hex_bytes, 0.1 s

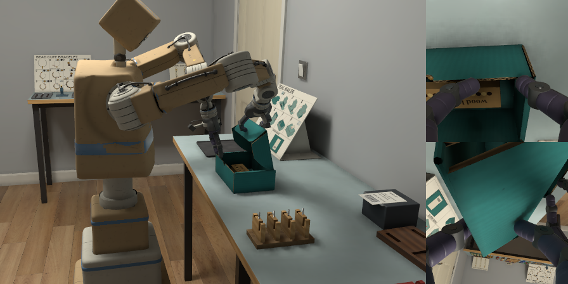R 147 387 1544, -10 74 67, -96 11 -26, 37, tips 0 -29 146, 0 24 146. L 29 499 1602, 24 97 7, -26 -1 97, 35, tips 0 26 146, 0 -25 146. Base. Camera 589, 0 27 96, 100 -2 0

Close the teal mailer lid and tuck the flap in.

81F84A8228228197E0AA78008008008007EF7FF7FB7FF7FC800800800A2C8008008008007F4803800800800
